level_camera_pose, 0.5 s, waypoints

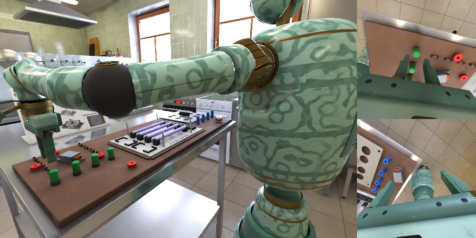R 339 111 1114, 0 100 0, 99 0 14, 110. L -362 214 443, 0 100 1, -80 0 61, 33. Base. Camera 323, -1 26 97, 100 3 0
R585528529500600500599500514110 L409553361500600501420500561033 B500500500

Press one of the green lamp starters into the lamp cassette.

L410567361500600501420499560041
